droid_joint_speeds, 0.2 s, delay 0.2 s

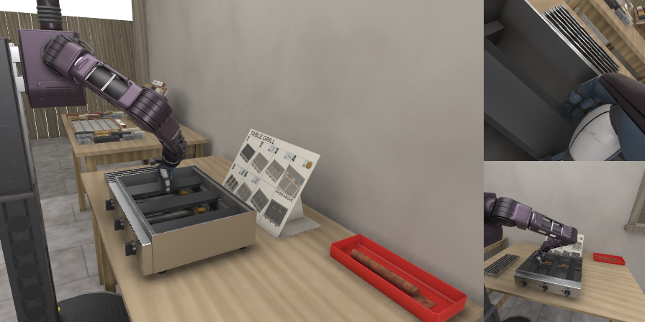R joints 54 55 -100 105 90 -31 -55, 342 -125 70, 1 0 -100, -2 100 0, 53, tips 13 5 105, 18 71 105, 3 71 105, -11 71 102, -23 66 92. Torso joints 810. Base. Camera 2 -1234 537, 49 82 -31, 86 -51 3

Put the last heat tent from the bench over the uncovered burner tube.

[0.00, 0.00, 0.00, 0.01, -0.01, 0.00, 0.01, 0.23, 0.001, -0.022, 0.000, 0.000, 0.024, 0.000, 0.000, 0.024, 0.000, 0.000, 0.027, 0.000, 0.000, 0.026, 0.000, 0.000, 0.000, 0.000, 0.00]
